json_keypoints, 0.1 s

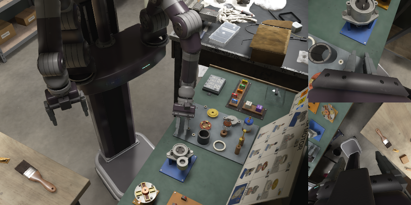R 284 -332 354, 0 0 -100, -26 -97 0, 94. L 386 77 42, 40 -48 -78, -77 -64 0, 24. Base. Camera 1002 -486 1119, -56 39 -73, 60 80 -4
{"right": {"points": [284.0, -331.7, 474.3, 298.4, -276.9, 354.2, 268.7, -386.9, 354.5]}, "left": {"points": [338.7, 134.1, 136.0, 369.3, 62.5, 42.1, 403.1, 90.8, 41.9]}, "base": [0.0, 0.0, 0.000]}

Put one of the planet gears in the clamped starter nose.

{"right": {"points": [283.9, -332.1, 474.4, 298.4, -277.2, 354.3, 268.7, -387.2, 354.5]}, "left": {"points": [338.4, 136.5, 138.3, 368.9, 64.9, 44.3, 402.7, 93.1, 44.1]}, "base": [0.0, -0.1, 0.000]}
